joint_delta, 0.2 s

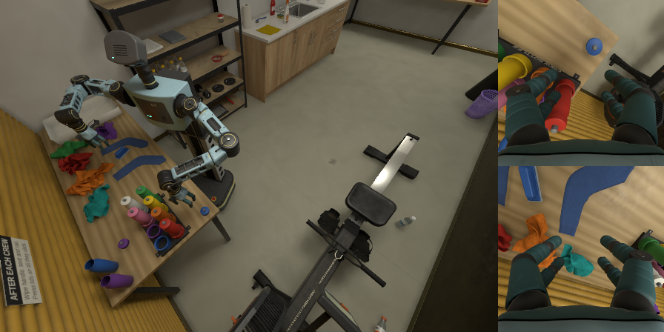R joints 72 93 -67 135 94 -93 -48, 331 -328 1102, 0 0 -100, 0 100 0, 53, tips 19 -35 131, 19 35 131, -19 34 131, -19 -34 131. L joints 67 67 -75 110 79 -87 -40, 440 294 1011, 0 0 -100, -14 99 0, 65, tips 19 41 131, 19 -41 131, -19 -40 131, -19 40 131. Torso joints 812. Base. Camera 649 779 1869, -51 -24 -83, -36 93 -5

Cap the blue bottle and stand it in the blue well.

R500499500499499499500501t501500499i500500500m500500500r500500500 L431553467501462592408501t500500500i500500500m500500500r500500500 B500500500
